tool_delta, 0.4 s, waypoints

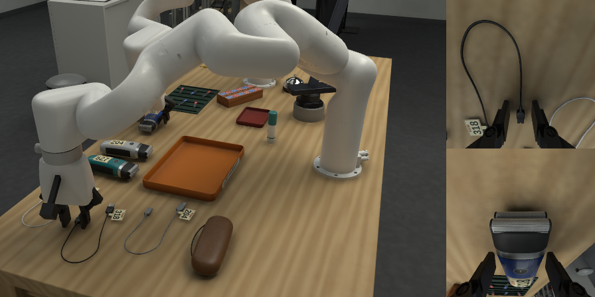R -208 602 1324, 7 94 33, -98 0 21, 74. L -309 606 810, 1 100 3, -99 0 11, 34. Camera 632, 1 47 88, 100 -2 0

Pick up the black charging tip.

R501500501500500500500 L500501502
